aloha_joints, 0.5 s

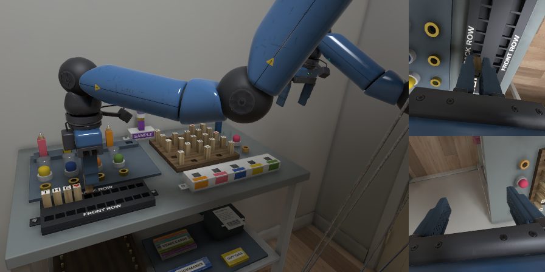R joints -19 5 117 0 -111 19, 456 -85 1028, 17 6 -98, -1 100 6, 94. L joints 48 20 77 0 -96 42, 404 570 920, 0 0 -100, -100 0 0, 14. Torso joints 808. Base. Camera -182 630 1255, 79 -47 -38, -49 -87 6
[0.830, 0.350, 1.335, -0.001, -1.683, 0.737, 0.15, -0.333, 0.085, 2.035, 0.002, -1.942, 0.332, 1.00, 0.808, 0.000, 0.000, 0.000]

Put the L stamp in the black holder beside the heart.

[0.830, 0.357, 1.309, 0.001, -1.667, 0.736, 0.00, -0.333, 0.085, 2.035, 0.002, -1.942, 0.331, 1.00, 0.808, 0.000, 0.000, 0.000]
